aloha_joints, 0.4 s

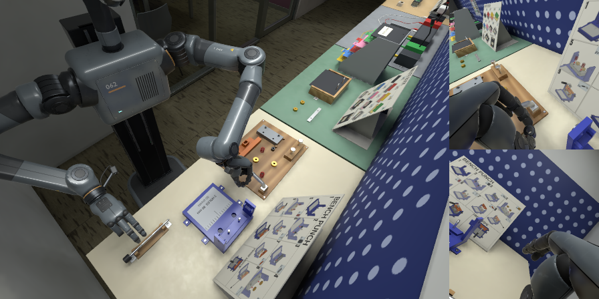R joints -18 89 -23 136 -28 -36 103, 479 -245 140, 49 8 -87, 86 13 50, 96, tips 17 -13 122, 29 106 123, 6 107 125, -13 40 67. L joints 83 53 -86 97 -120 94 -23, 572 151 122, 35 -11 -93, -8 -99 9, 4, tips 16 -31 123, 25 -59 125, 6 -44 64, -13 -42 57. Torso joints 672. Base. Camera 822 -183 874, -44 40 -80, 64 77 4
[1.450, 0.917, -1.497, 1.700, -2.090, 1.648, -0.401, 0.04, 0.016, -0.031, 0.123, 0.025, -0.059, 0.125, 0.006, -0.044, 0.064, -0.013, -0.042, 0.057, -0.314, 1.551, -0.404, 2.378, -0.482, -0.631, 1.805, 1.00, 0.017, -0.013, 0.122, 0.029, 0.106, 0.123, 0.006, 0.107, 0.125, -0.013, 0.040, 0.067, 0.672, 0.000, 0.000, 0.000]

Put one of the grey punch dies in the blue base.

[1.442, 0.506, -1.472, 1.256, -2.075, 1.740, -0.268, 0.00, 0.018, -0.041, 0.120, 0.024, -0.049, 0.121, 0.006, -0.044, 0.064, -0.013, -0.042, 0.056, -0.314, 1.550, -0.404, 2.377, -0.484, -0.630, 1.806, 1.00, 0.017, -0.013, 0.122, 0.029, 0.106, 0.124, 0.006, 0.107, 0.125, -0.013, 0.040, 0.067, 0.672, 0.000, 0.000, 0.000]
